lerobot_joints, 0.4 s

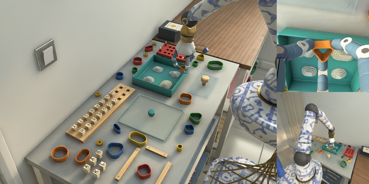R joints -19 27 -23 111 15 45 -80, 484 2 87, -1 0 -100, 38 92 0, 32, tips 0 -25 147, 21 12 147, -20 11 146. Torso joints 560. Base. Camera 129 1099 864, 37 -68 -64, -87 -49 2
{"j1.pos": -19.2, "j2.pos": 27.2, "j3.pos": -23.2, "j4.pos": 111.3, "j5.pos": 14.7, "j6.pos": 44.9, "j7.pos": -79.8, "grip.pos": 23, "thumb_x.pos": 0.0, "thumb_y.pos": -24.6, "thumb_z.pos": 146.6, "index_x.pos": 21.4, "index_y.pos": 12.5, "index_z.pos": 146.7, "middle_x.pos": -19.9, "middle_y.pos": 11.4, "middle_z.pos": 146.5, "t1.pos": 560.3, "forward.pos": 0.0, "left.pos": 0.0, "turn_left.pos": 0.0}

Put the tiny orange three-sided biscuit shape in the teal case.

{"j1.pos": -14.0, "j2.pos": 35.1, "j3.pos": -23.7, "j4.pos": 100.6, "j5.pos": 17.7, "j6.pos": 47.7, "j7.pos": -76.9, "grip.pos": 12, "thumb_x.pos": 0.0, "thumb_y.pos": -20.6, "thumb_z.pos": 145.2, "index_x.pos": 16.0, "index_y.pos": 9.1, "index_z.pos": 144.5, "middle_x.pos": -16.1, "middle_y.pos": 9.6, "middle_z.pos": 145.2, "t1.pos": 560.3, "forward.pos": 0.0, "left.pos": 0.0, "turn_left.pos": 0.0}
